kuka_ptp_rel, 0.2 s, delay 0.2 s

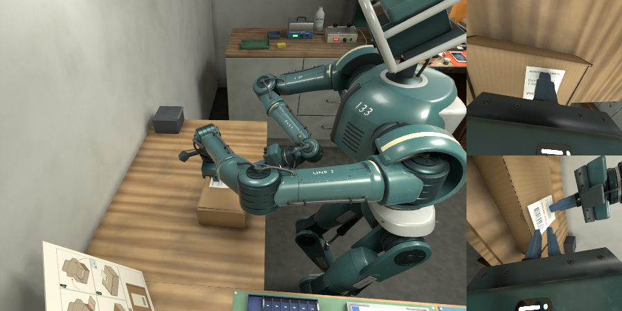R joints 74 15 -115 130 7 -113 28, 386 -42 110, 88 -5 -48, 48 -2 88, 12. L joints 87 10 -101 73 97 -69 58, 504 -29 86, -2 -20 -98, -5 -98 20, 0. Torso joints 392. Base. Camera 357 690 798, 9 -76 -65, -100 -9 -4

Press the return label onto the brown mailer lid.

R: PTP_REL {A1 3.28, A2 13.60, A3 7.55, A4 -0.10, A5 17.21, A6 11.17, A7 -9.09}
R: GRIP(12.7)
L: PTP_REL {A1 2.57, A2 -3.01, A3 -2.02, A4 0.22, A5 -0.77, A6 -4.10, A7 3.83}
SET_torso({t1 2.6})
